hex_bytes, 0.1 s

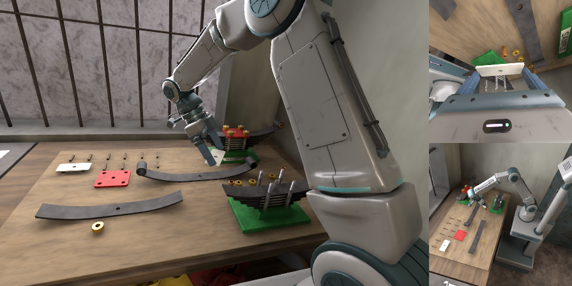R 38 305 554, 57 81 -15, 25 0 97, 97. Base. Camera 462, 5 44 90, 99 -11 0

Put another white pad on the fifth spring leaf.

7607EF84488B8008BB277800800800
